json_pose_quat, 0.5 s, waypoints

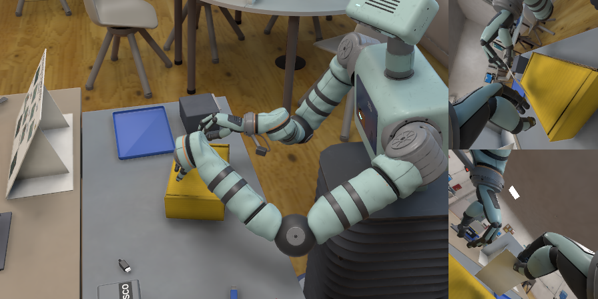R 522 -54 182, 76 -10 -64, 64 -8 77, 0, tips 13 33 104, 17 41 105, 4 43 105. L 584 43 138, 36 -11 -93, 13 99 -6, 16, tips 13 -25 104, 18 -54 105, 4 -54 105. Base. Camera 536 1090 1025, -5 -79 -61, -100 6 0
{"right": {"position": [0.522, -0.054, 0.182], "rotation": [0.317, 0.680, 0.600, 0.279], "gripper": 0.000, "thumb": [0.013, 0.033, 0.104], "index": [0.017, 0.041, 0.105], "middle": [0.004, 0.043, 0.105]}, "left": {"position": [0.584, 0.043, 0.138], "rotation": [0.188, 0.060, 0.979, -0.045], "gripper": 0.016, "thumb": [0.013, -0.025, 0.104], "index": [0.018, -0.054, 0.105], "middle": [0.004, -0.054, 0.105]}, "base": [0.000, 0.000, 0.000]}

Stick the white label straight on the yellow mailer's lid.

{"right": {"position": [0.523, -0.039, 0.182], "rotation": [0.315, 0.680, 0.600, 0.279], "thumb": [0.014, 0.042, 0.101], "index": [0.017, 0.035, 0.102], "middle": [0.004, 0.040, 0.104]}, "left": {"rotation": [0.188, 0.060, 0.979, -0.044]}}
